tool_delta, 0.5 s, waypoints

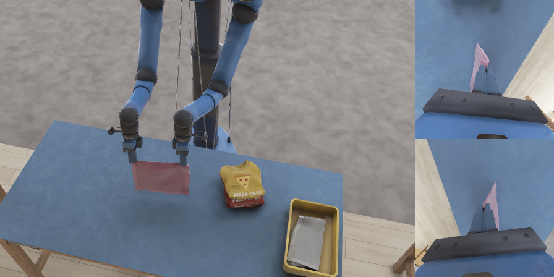R -306 1411 1057, -2 97 -25, 8 25 96, 4. L -85 1411 1046, -1 97 -25, -7 -25 -97, 4. Base. Camera 1691, 1 77 64, 100 -1 0

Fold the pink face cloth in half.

R487539498510494479499 L511425490490506480499 B500500500
